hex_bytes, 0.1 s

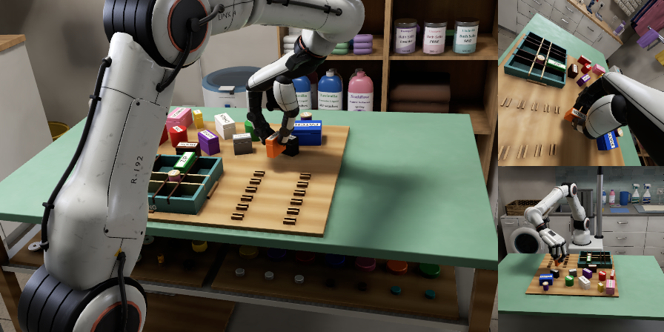R 16 470 1000, 0 100 1, -78 -1 62, 14, tips 22 48 176, 34 83 178, 9 85 177, -14 57 91, -30 56 82. Base. Camera 559, -4 47 88, 100 8 0

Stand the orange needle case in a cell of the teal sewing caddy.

9158D877B7FC7FA78FFF28008008008008008008008008008017FF7E18038097E2800800800
